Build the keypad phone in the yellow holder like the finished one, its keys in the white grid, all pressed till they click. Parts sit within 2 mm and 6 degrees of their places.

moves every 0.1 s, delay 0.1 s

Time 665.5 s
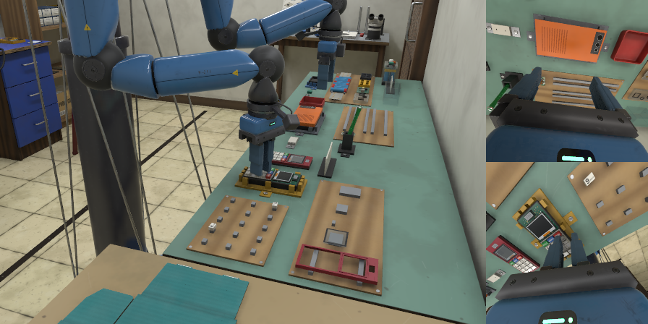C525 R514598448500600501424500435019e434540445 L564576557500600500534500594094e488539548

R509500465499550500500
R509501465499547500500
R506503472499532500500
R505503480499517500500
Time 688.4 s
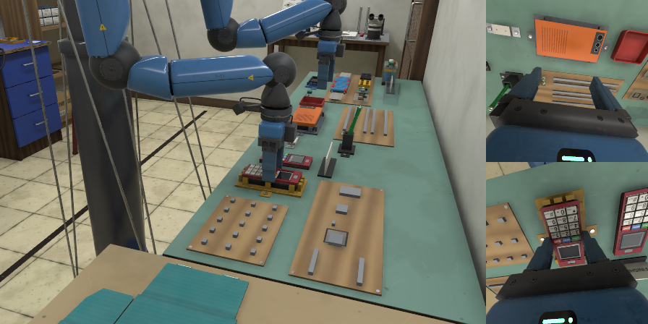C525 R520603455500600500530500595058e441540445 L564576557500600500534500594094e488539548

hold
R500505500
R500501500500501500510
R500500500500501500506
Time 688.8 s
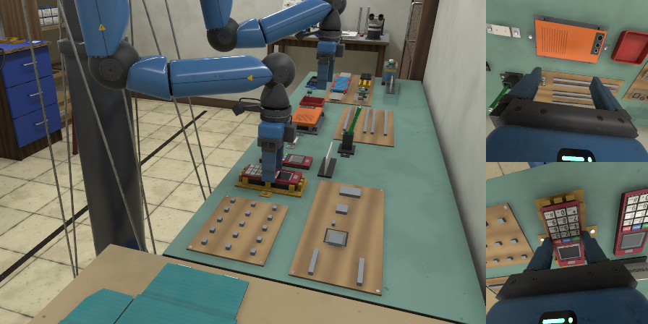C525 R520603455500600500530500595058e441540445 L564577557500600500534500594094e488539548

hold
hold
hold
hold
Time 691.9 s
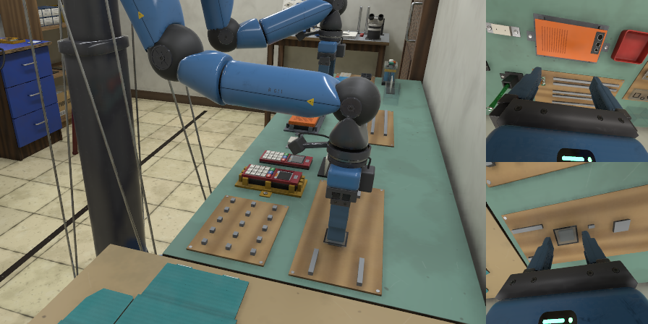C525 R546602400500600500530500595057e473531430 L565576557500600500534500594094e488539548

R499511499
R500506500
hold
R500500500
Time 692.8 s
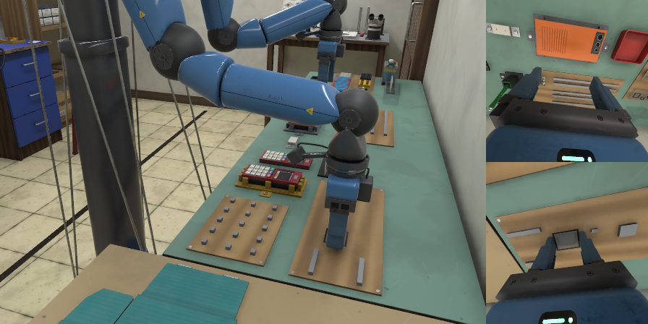C525 R546606399500600500529500596046e474531429 L565576557500600500534500594094e488539548

R500500500500500500490
R500500500500500500490
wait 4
R500492500
R499484501
R497483508
R493485519
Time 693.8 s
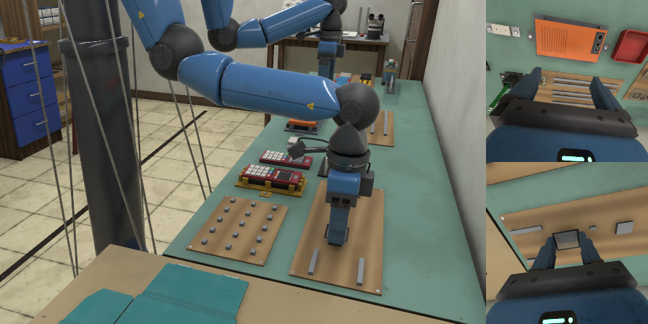C525 R546602399500600500529500596046e473531430 L565577557500600500534500594094e488539548

R489489533
R485494544
R483498550
R482500551
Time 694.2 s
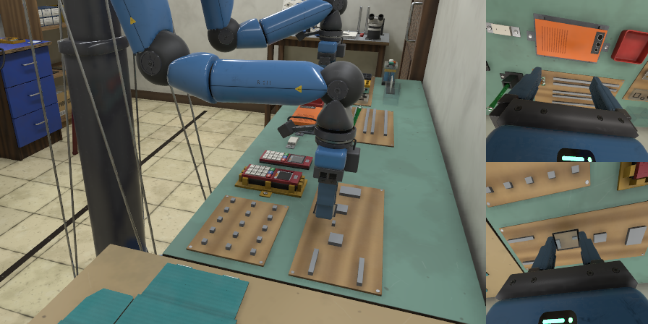C525 R541597413500600500529500596046e465535436 L565576557500600500534500594094e488539548

R482500551
R483500551501501500500
R483501550
R484502546
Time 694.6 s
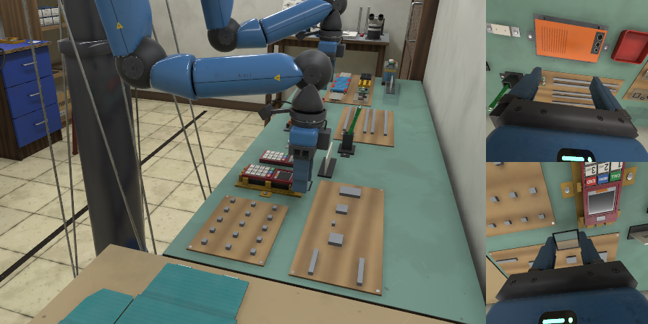C525 R533597436500600500530500595046e453539443 L565576557500600500534500594094e488539548

R488503534
R493504522
R496504512
R498502506500500500500
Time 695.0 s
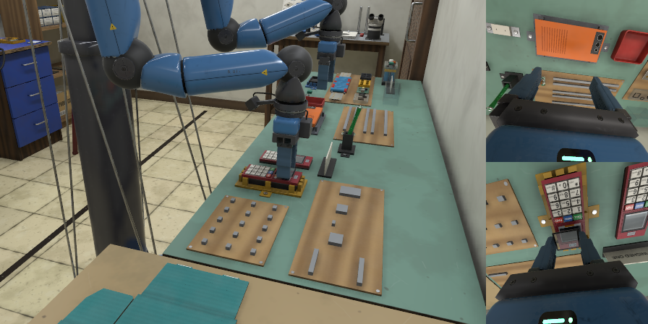C525 R527599451500600500530500595046e447540446 L565576557500600500534500594094e488539548

R499501503
R500500501
hold
hold
hold
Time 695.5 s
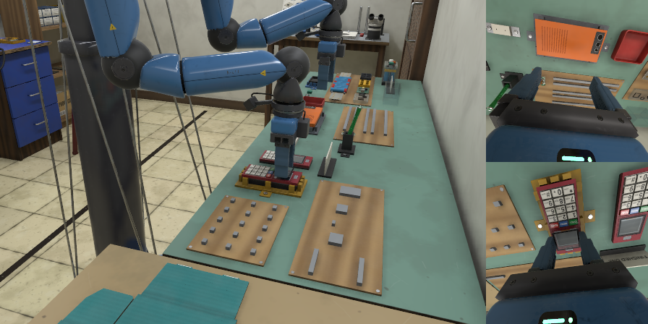C525 R526599453500600500530500595046e447540446 L565576557500600500534500594094e488539548

R501503500
R501505499
R500506499
R500505500
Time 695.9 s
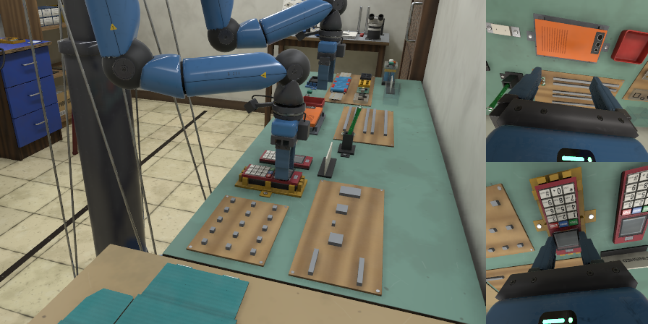C525 R527601453500600500530500595046e447540446 L565576557500600500534500594094e488539548

R500503500
hold
hold
R500501500
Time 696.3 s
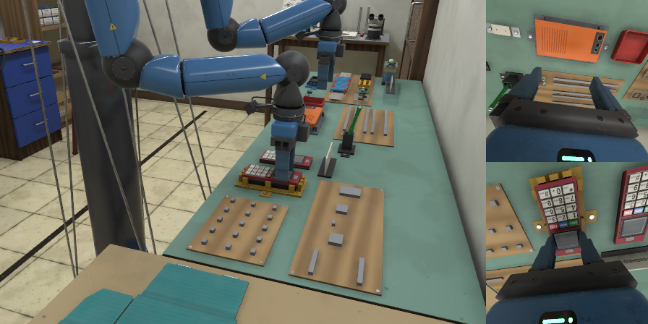C525 R527601453500600500530500595046e447540446 L564576557500600500534500594094e488539548

R500500500500500500510
R500500500500500500506
hold
hold
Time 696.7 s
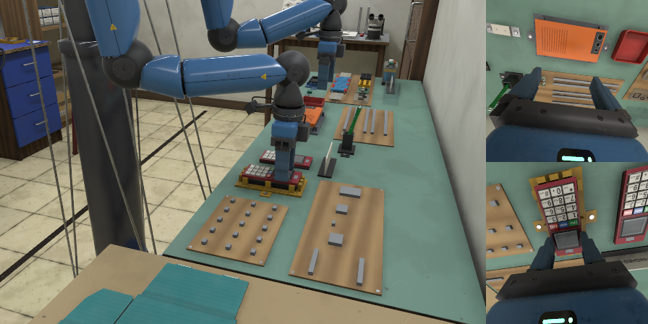C525 R527601453500600500530500595055e447540446 L565577557500600500534500594094e488539548

hold
hold
R500496500
R500493500
R499495500
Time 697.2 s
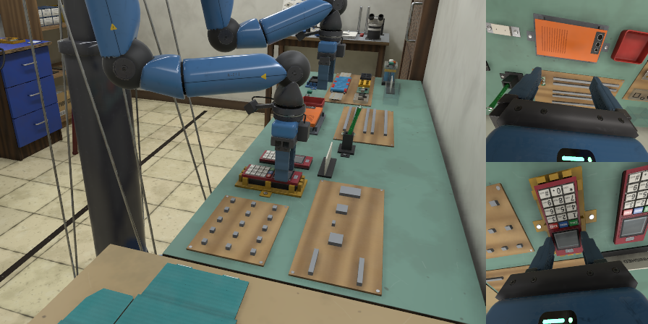C525 R527601453500600500530500595052e447540446 L565576557500600500534500594094e488539548

hold
hold
R500500500500500500468
hold
hold
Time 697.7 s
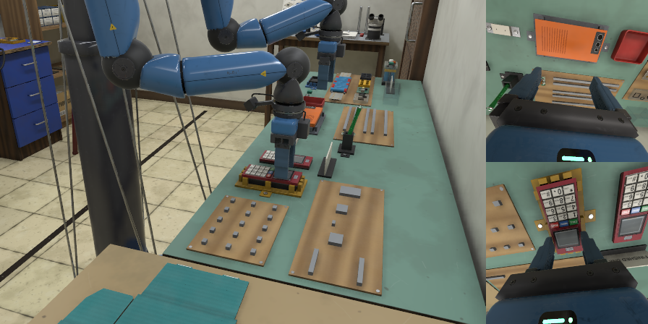C525 R527600453500600500530500595052e447540446 L565576557500600500534500594094e488539548

hold
hold
hold
hold
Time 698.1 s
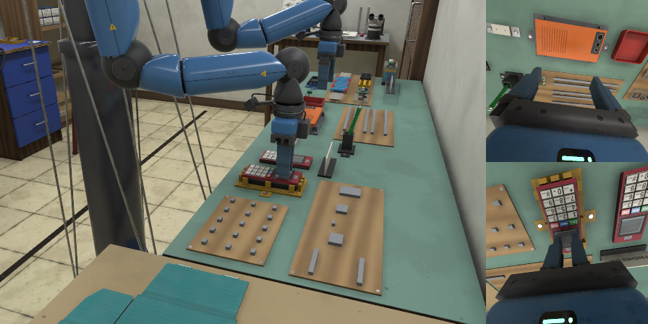C525 R527600453500600500530500595020e447540446 L565576557500600500534500594094e488539548

R500503501
R500507501
R500510500
R499512499
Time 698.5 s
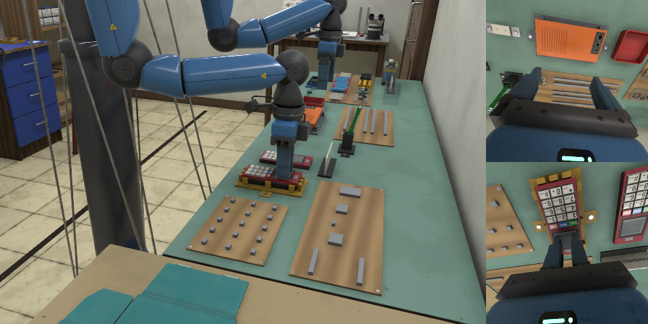C525 R527601453500600500530500595020e447540446 L565576557500600500534500594094e488539548

R499512499
R499512499
hold
hold
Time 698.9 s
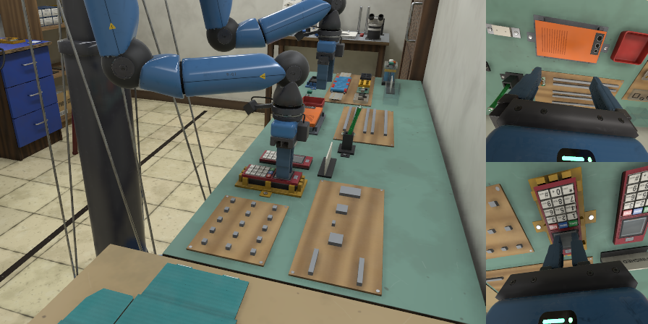C525 R527601453500600500530500595020e447539446 L564576558500600500534500594094e488539548

hold
R499497499
R499484499500500500540
R499475501500500500540
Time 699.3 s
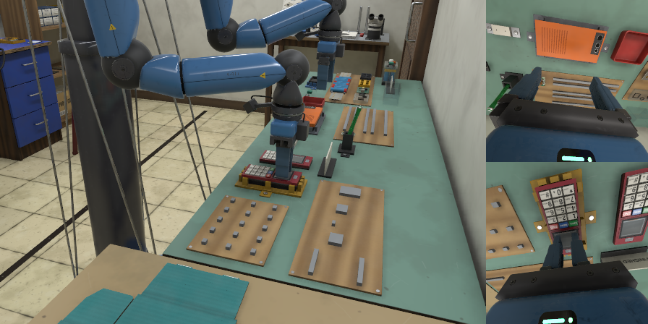C525 R526600453500600500530500595020e447540446 L564577557500600500534500594094e488539548

R496475502500500500540
R493472502500500500540
R491468503500500500540
R493474502500500500540
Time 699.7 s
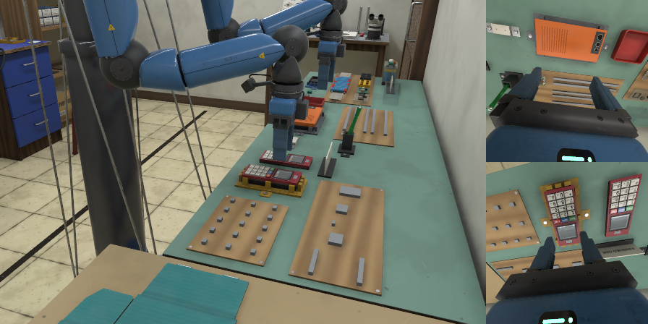C525 R525587453500600500530500595057e446540446 L565576557500600500534500594094e488539548

R496483501500500500532
R498490501
R499495500
hold
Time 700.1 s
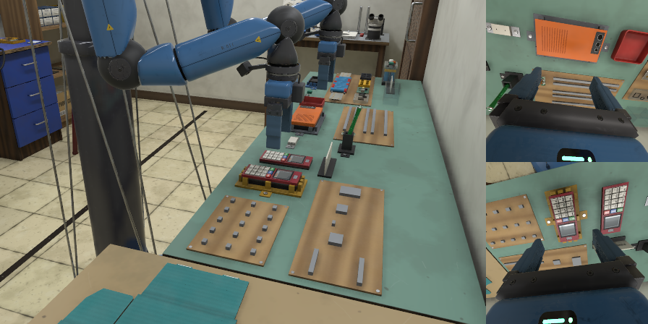C525 R523580454501600500530500595094e445540446 L565576557500600500534500594094e488539548

R500499500
hold
hold
hold
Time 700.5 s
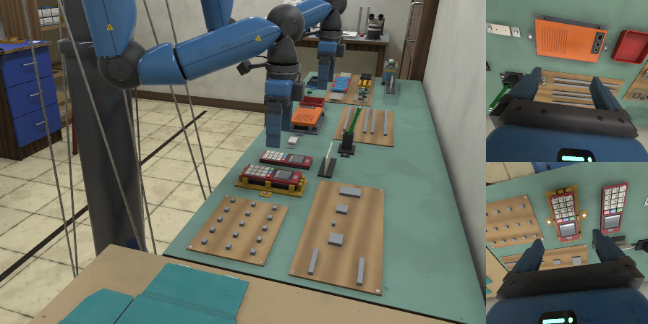C525 R523580454500600500530500595094e445540446 L565576557500600500534500594094e488539548

hold
hold
hold
hold
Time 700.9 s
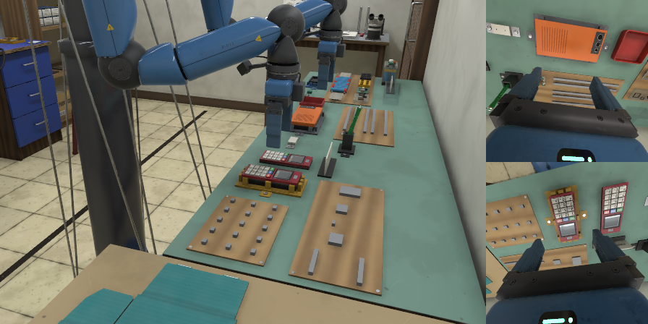C525 R523580454500600500530500595094e445540446 L565576557500600500534500594094e488539548

hold
hold
hold
hold
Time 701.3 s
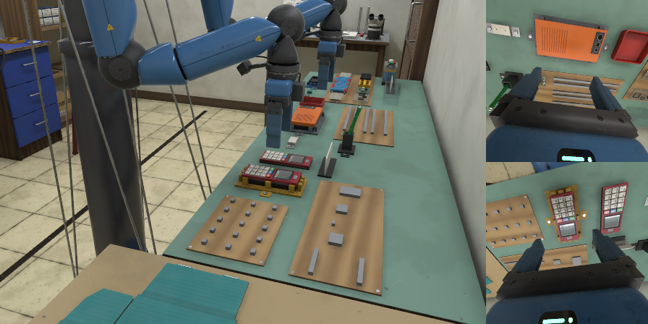C525 R523580454500600500530500595094e445540446 L565576557500600500534500594094e488539548

done
